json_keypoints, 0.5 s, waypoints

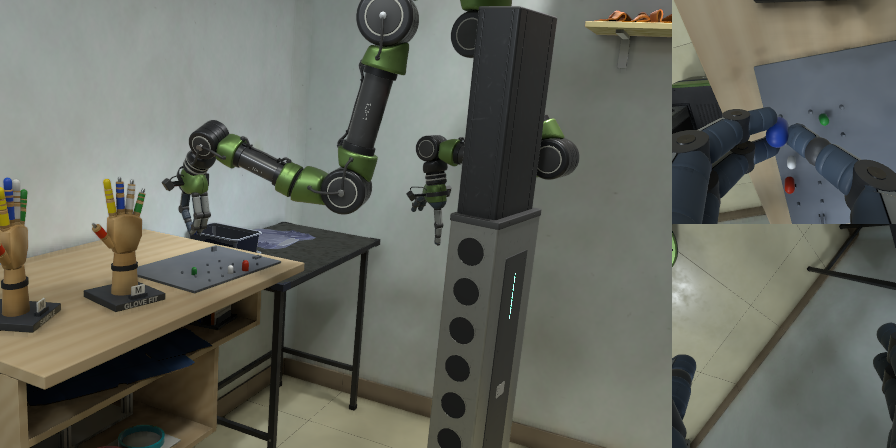R 208 -270 134, 33 -37 -87, 76 -43 48, 126, tips 0 -75 146, 12 74 147, -12 74 147. L 512 367 156, -1 -1 -100, 99 -16 -1, 4, tips 0 10 145, 12 -14 146, -12 -10 146. Base. Camera -730 1457 552, 58 -79 -22, -79 -60 7
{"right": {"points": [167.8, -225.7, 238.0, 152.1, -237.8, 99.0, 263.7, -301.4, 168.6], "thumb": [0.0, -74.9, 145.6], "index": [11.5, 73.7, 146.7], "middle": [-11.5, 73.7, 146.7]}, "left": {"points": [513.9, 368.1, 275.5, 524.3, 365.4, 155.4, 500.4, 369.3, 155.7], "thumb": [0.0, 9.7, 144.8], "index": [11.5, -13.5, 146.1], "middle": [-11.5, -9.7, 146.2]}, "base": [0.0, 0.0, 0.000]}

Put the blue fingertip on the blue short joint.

{"right": {"points": [168.2, -225.4, 238.1, 152.4, -237.5, 99.0, 264.0, -301.0, 168.6], "index": [11.5, 73.6, 146.8], "middle": [-11.5, 73.6, 146.8]}, "left": {"points": [538.0, 456.0, 387.5, 542.5, 452.5, 267.2, 522.7, 455.5, 268.1], "thumb": [0.0, 3.7, 142.8], "index": [11.5, -7.5, 144.1], "middle": [-11.5, -5.7, 145.2]}, "base": [-0.1, 0.0, 0.000]}
